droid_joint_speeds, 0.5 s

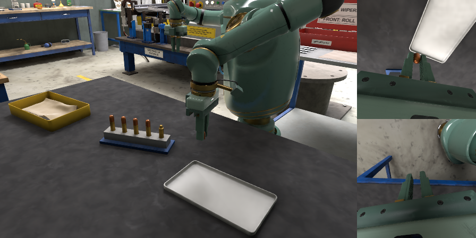R joints 97 59 -69 130 142 -130 49, 420 -239 194, 1 0 -100, -94 35 -1, 16. L joints 66 131 -77 129 117 -71 -1, 232 532 122, 0 1 -100, 34 94 1, 15. Torso joints 193. Base. Camera 204 1190 486, 13 -89 -44, -99 -14 0

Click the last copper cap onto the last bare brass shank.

[0.00, 0.00, 0.00, 0.00, 0.00, 0.00, 0.00, 0.85, -0.22, -0.41, 0.47, 0.09, -0.04, -0.22, 0.68, 1.00, 0.001, 0.000, 0.000, 0.000]
